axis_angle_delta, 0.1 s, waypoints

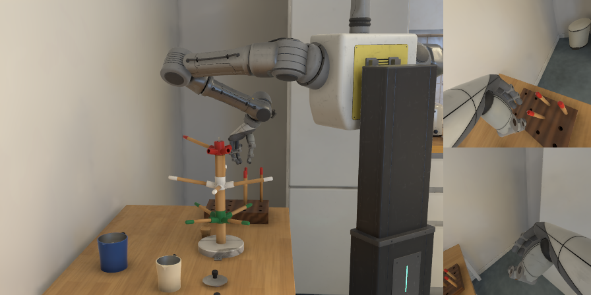R 465 -400 488, 5 64 -77, 100 -9 -1, 30, tips 15 28 134, 25 73 136, 7 74 135, -11 43 72. L 467 163 227, -15 -1 -99, -90 -42 14, 30, tips 15 -28 134, 25 -74 136, 7 -74 135, -11 -44 71. Base. Camera -1131 1135 647, 86 -47 -19, -48 -88 -2

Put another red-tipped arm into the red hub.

right position: 0.0 0.1 0.0
left position: 0.2 -0.6 -0.6; rotation: 0.03 -1.00 0.06 7.8; gripper: 3.1; thumb: 0.0 0.0 0.0; index: 0.0 -0.1 0.0; middle: 0.0 0.0 0.0; ring: 0.0 0.0 0.0
